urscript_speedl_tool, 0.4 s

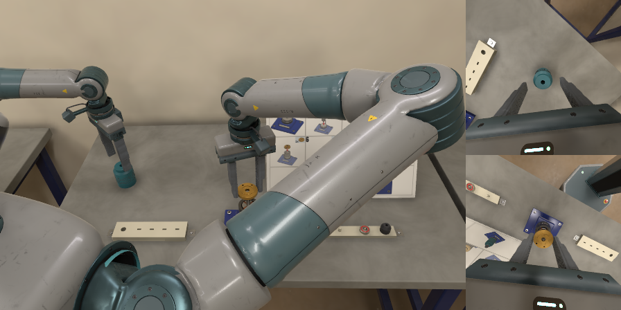R -3 653 634, 0 100 0, -97 0 -26, 51. L -387 706 832, 0 100 0, -68 0 74, 87. Base. Camera 1654, -4 65 76, 100 6 0

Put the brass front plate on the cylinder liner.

speedl(in_tool([0.000, 0.000, 0.021, 0.00, 0.00, 0.00]), a=5) # right
rq_move(173) # right
speedl(in_tool([0.000, 0.000, 0.000, 0.00, 0.00, 0.00]), a=5) # left
rq_move(81) # left
set_base([0.000, 0.000, 0.000])
